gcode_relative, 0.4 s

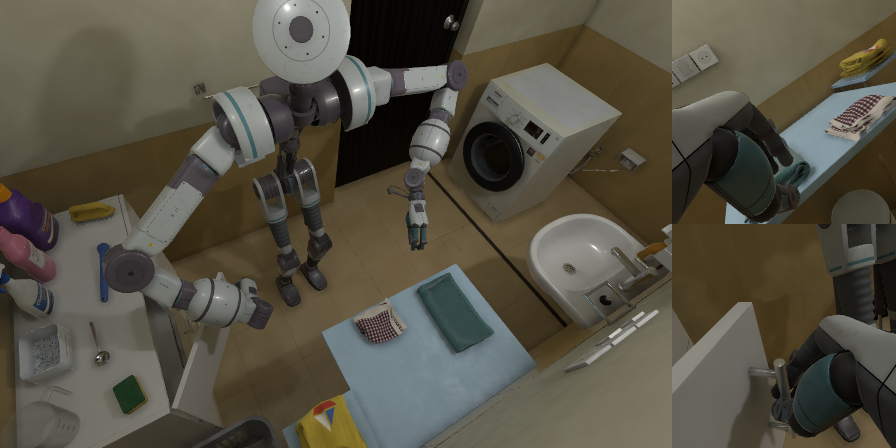R 199 -412 713, -40 -46 -79, -76 65 0, 1, tips 22 48 152, 30 67 154, 5 71 155. L 466 266 912, 46 -25 -85, -76 39 -52, 24, tips 21 -36 153, 30 -80 154, 6 -81 154. Base. Camera 851 -450 2055, -45 36 -82, 55 83 6

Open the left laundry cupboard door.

T1 G91 G1 X52.3 Y41.9 Z-0.2 A0.9 B-1.2 C-9.2 S0.0
